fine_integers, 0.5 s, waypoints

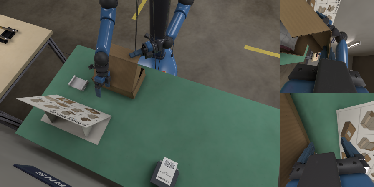R 721 -77 905, 39 -1 -92, 92 -2 39, 92. L 509 39 1032, 69 -72 -5, 7 0 100, 6. Base. Camera 1056 360 1850, -38 -20 -90, -37 93 -5
72059,-7688,90531,20190,19833,4011,9212,50906,3948,103234,15144,6508,5488,640,0,0,0

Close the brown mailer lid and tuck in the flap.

72038,-7711,90541,20187,19841,4008,9222,51124,3915,101969,13563,3583,8066,46,-9,-5,-2
